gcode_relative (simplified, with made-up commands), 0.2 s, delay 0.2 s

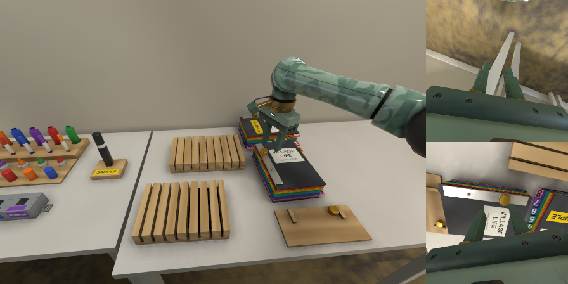R 590 -301 979, 0 0 -100, 96 27 0, 44. L 294 149 662, 19 -22 -96, 8 97 -21, 28. Base. Head -12 37. Camera 171 -18 1337, 78 -17 -61, -21 -98 0

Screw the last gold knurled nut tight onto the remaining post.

T1 G91 G1 X-11.3 Y-7.6 Z0.2 A0.1 B0.4 C7.9 S49.5
